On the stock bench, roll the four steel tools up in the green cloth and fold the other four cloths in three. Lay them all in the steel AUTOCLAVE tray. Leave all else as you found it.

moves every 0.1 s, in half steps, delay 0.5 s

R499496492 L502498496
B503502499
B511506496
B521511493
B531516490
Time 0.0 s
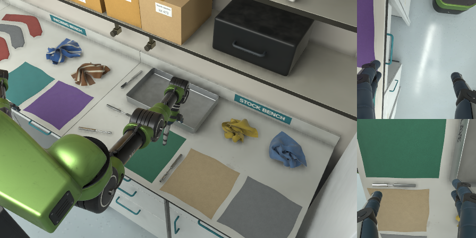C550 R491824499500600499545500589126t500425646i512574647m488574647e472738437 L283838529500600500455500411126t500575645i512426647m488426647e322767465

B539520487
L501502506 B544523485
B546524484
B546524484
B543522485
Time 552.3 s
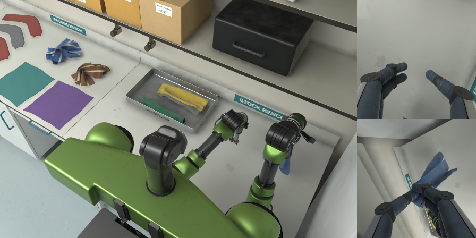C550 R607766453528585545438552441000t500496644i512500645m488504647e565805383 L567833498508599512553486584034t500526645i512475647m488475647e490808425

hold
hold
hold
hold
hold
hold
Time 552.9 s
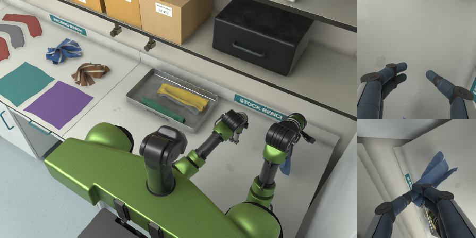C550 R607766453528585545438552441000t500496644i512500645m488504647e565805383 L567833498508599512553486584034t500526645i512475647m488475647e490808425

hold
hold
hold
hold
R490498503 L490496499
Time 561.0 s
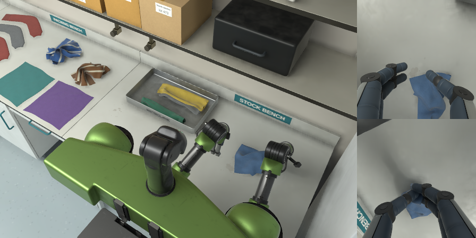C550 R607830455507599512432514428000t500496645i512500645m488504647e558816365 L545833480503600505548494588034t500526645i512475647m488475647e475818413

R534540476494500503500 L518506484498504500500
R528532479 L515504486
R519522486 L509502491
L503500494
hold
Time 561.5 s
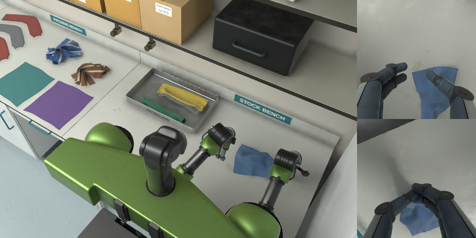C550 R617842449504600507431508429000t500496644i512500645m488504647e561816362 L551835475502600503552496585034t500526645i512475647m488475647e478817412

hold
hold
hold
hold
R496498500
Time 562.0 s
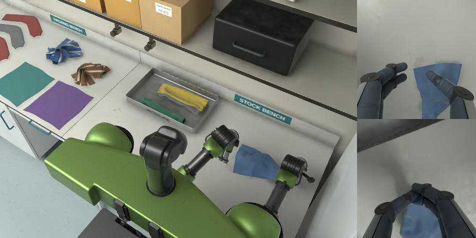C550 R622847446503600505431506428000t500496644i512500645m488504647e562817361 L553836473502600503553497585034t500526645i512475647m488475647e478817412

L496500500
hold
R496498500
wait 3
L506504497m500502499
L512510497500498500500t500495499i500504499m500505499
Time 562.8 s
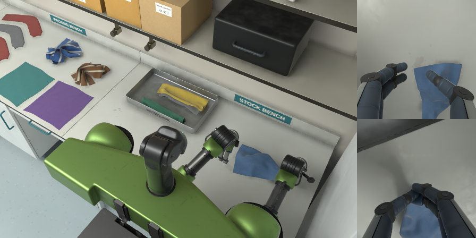C550 R622847446503600505431506428000t500496644i512500645m488504647e562817361 L553836473502600503553497585034t500526645i512475647m488475647e478817412

L524518496500494500500t500498500i500502500m500502500
L532526495500490500500t500494499i500505499m500504499
L542532494500488500500t500501500i500500501m500499500
L546540493498486502500
L550546493498484502500
L548550495498482500500
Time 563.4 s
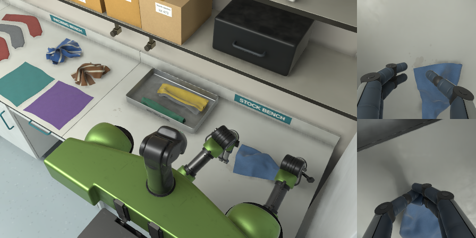C550 R622847446503600505431506428000t500496644i512500645m488504647e562817361 L554836473502600503553497585032t500525645i512475646m488477646e478817412

R498498498500502502500 L542554496498478500500
L534556497498478500500
L522556496498482500500
R498498500500500500500 L510554497
L502544498
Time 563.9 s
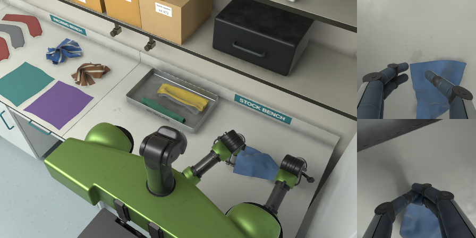C550 R622847446503600505431506428000t500496644i512500645m488504647e562817361 L562843472500600502546498589029t500524645i512477647m488478646e483815413

L498534498
L498520498
R498498498
hold
hold
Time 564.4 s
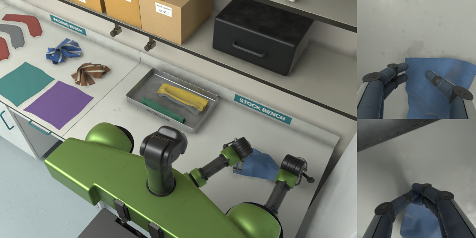C550 R622847446503600505430505429000t500496644i512500645m488504647e562816361 L569855471500600500534500594030t500524645i512477647m488477646e488813413

hold
L498500500
L498502500
L498504500
L498506498
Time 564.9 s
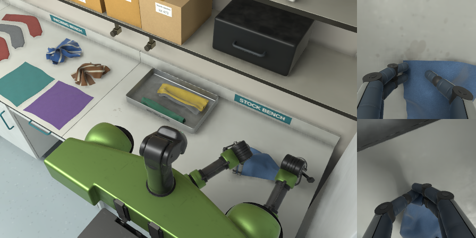C550 R622847446503600505430505429000t500496644i512500645m488504647e562816361 L569859471500600500534500594030t500524645i512477647m488477646e487813413

L498506498i500500499
hold
hold
hold
Lt500498500i500501500m500501500
Lt500494498i500504499m500504499
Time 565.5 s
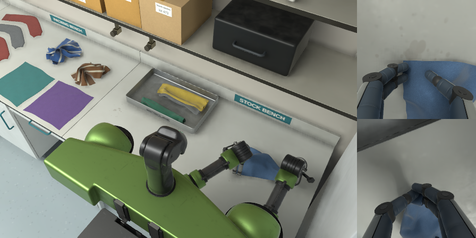C550 R622847446503600505430505429000t500496644i512500645m488504647e562816361 L569859471500600500534500594030t500524645i512477647m488477646e487813413

Lt500490497i500507498m500507498
hold
Lt500497500i500503500m500503500
Lt500501501
Lt500503502i500499502m500499502
hold
Lt500498500i500502500m500502500
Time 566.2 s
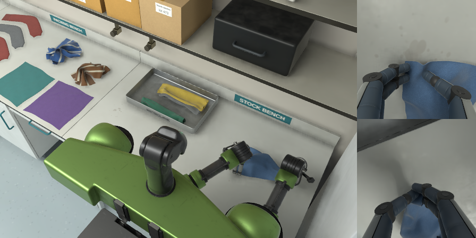C550 R622847446503600505430505429000t500496644i512500645m488504647e562816361 L569860471500600500534500594018t500517643i512481645m488482645e487813413

Lt500489496i500508498m500508498
Lt500482492i500514495m500514495
L498504500t500484493i500513496m500513496
Li500510497m500510497
Lt500492497
L498502498i500508497m500508497
L498504498t500491496i500508497m500508497
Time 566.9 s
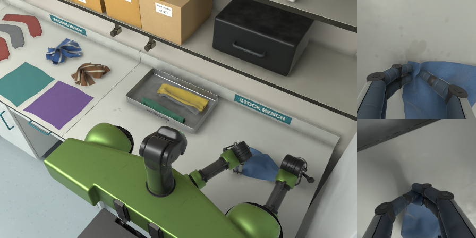C550 R622847446503600505430505429000t500496644i512500645m488504647e562816361 L569860471500600500534500594007t500511642i512487644m488488644e487813413

Lm500509497
Lt500491496i500509497
hold
Lt500490496
Lm500509496
Lt500489495i500509496
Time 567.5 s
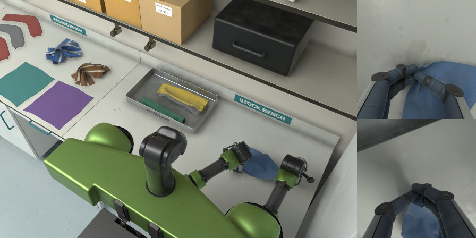C550 R621847446503600505430505429000t500496644i512500645m488504647e562816361 L569860471500600500534500594000t500505640i512493643m488493643e487813413

L498504498m500510496
L498502498
hold
L498504498i500510496
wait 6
L498502498
hold
hold
hold
L498496498
L498488500500498500500
L498480500
L500474500
L500472500500502500500
L500472500500504500500
L500472502502506498500
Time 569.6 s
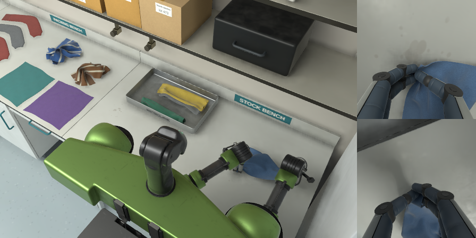C550 R622847446503600505430505429000t500496644i512500645m488504647e562816361 L569860471500600500534500594000t500505641i512494644m488494644e487813413

L498474502502508498500
L498474504502508498500
L500474504502508500500
L502474504502508500500
L502474504502508500500
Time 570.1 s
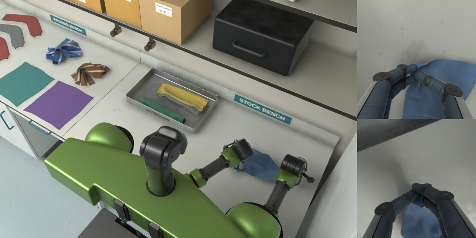C550 R622847446503600505430505429000t500496644i512500645m488504647e562816361 L569855472500600500534500594000t500505641i512494644m488494644e488813413

L503474506502508498500
L501476506
L501476506502506498500
L501476506502506500500
hold
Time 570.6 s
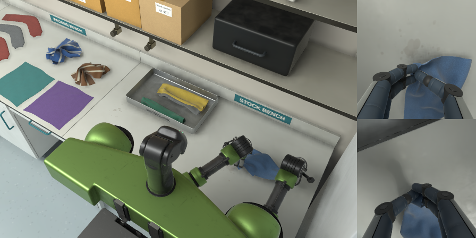C550 R622847446503600505430505429000t500496644i512500645m488504647e562816361 L569850473501600502539498592000t500505641i512494644m488494644e488813414

L500488502
hold
hold
hold
R496486500 L498488502502502498500
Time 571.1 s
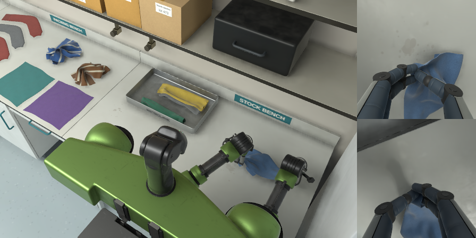C550 R622847446503600505430505429000t500496644i512500645m488504647e562816361 L570846474502600503543497590000t500505641i512494644m488494644e489812414

R494474505502498498500 L497476508504504498500
R493458509 L493462515504504498500
R489448513504496496500 L492452521506506495500
R488438515504496496500 L491442525508506495500
R486434520506494495500 L489438529508506495500
R484430522506494495500 L487434529508506495500
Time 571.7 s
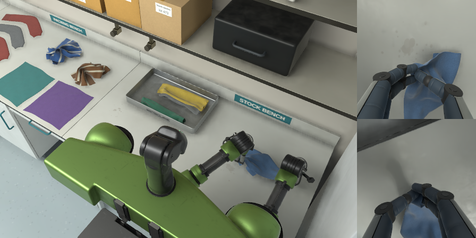C550 R622847446503600505430505429000t500496644i512500645m488504647e562816361 L570845474502600503544497590000t500505641i512494644m488494644e489812415

R482430524508494495500 L485434532510504495500m500510496
R482430524508496495500 L483434532509502493500
R481430526510496495500 L483436534511502493500t500488495
R481432528509496493500 L481436534511500493500
R479432530511496493500 L481436532511500493500i500510495m500511495
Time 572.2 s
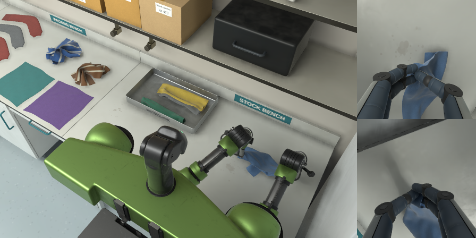C550 R620837449505600507432509427000t500496644i512500645m488504647e563815364 L569836479505600507547492588000t500505641i512494644m488494644e489812416

R479432532511496493500 L481434532511500493500t500488494i500511495
R479434530511496493500 L479436532512500495500
R479434530511496493500 L481434532512500495500m500512495
R481434530511496493500 L481434530512500495500
R481434528511496491500 L481434530511500493500t500488494
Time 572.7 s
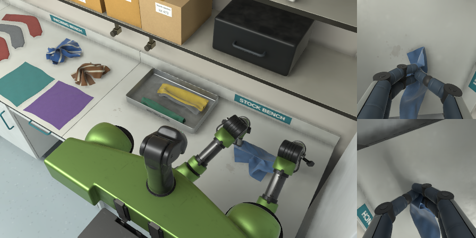C550 R617824454508599513435515426000t500496644i512500645m488504647e563813368 L567823485509599513548484586000t500505642i512494644m488493645e490811419

R481432526511496491500 L481434528511500491500
R481430526511494491500 L481432526513500491500
R482430524513496491500 L479432526513500491500
R482430524513496491500 L481432526513500493500i500508497
R480432524513496491500 L480432524513500493500
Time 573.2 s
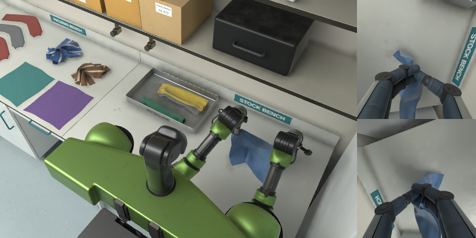C550 R613811461513597520438524425000t500496644i512500645m488504647e563811373 L563811492513597521547475585000t500504642i512498643m488493645e490809422

R482436522513496491500 L482436522513500493500m500513494
R484438520511496491500 L482440520513500493500t500487493
R486448516509496491500 L486450516509500493500i500508496
R489458511507498493500 L489458511508500495500
R493472507506498495500 L493472507
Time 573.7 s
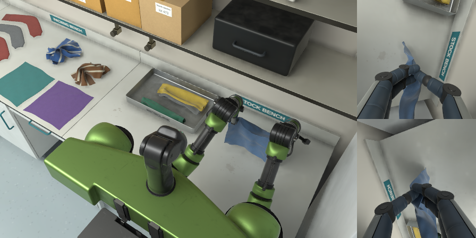C550 R610797466518594529442534426000t500496644i512500645m488504647e563808378 L560797498519594529546466582000t500504642i512498643m488493645e491808426

L494484503504500498500
hold
hold
hold
hold
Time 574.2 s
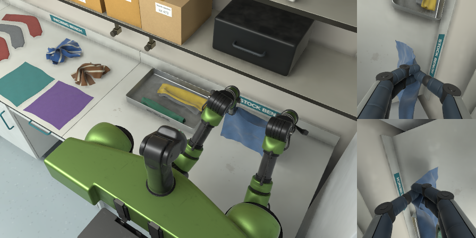C550 R608786471523591536446542427000t500496644i512500645m488504647e563806383 L557786502523591536544458579000t500504642i512498643m488493645e492806429

hold
hold
hold
hold
hold
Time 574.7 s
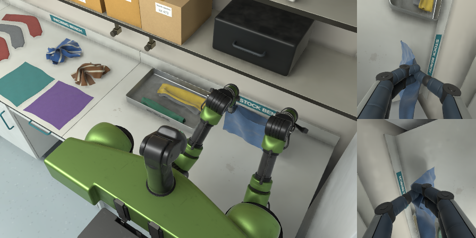C550 R607785471524590537447544428000t500496644i512500645m488504647e563805383 L557785503524590537544456578000t500504642i512498643m488493645e492806429

hold
R501502506 L499502508
R503506514 L498504516
R504510522 L494508525
R504512524 L495510529
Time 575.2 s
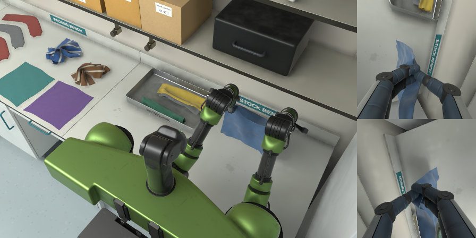C550 R607785471524590537447544428000t500496644i512500645m488504647e563805383 L557785503524590537544456578000t500504642i512498643m488493645e492806429

R504514524 L495514529
R504516522500498500500 L497516526
R506518517 L498520522500498502500
R506522516 L500522518
R505524512 L503524514
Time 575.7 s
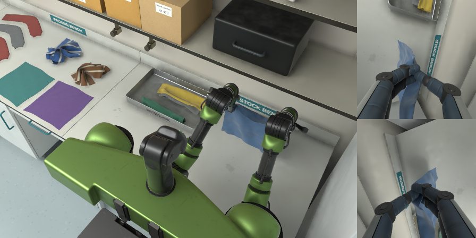C550 R608786473523590537447544428000t500496644i512500645m488504647e563805384 L557785505524590537543456578000t500504642i512498643m488493645e491805430

R505526508500500500500 L503528510498500500500
R503528506498500500500 L503530508498500500500
R502526502 L502528504
R500520500 L500520502
hold
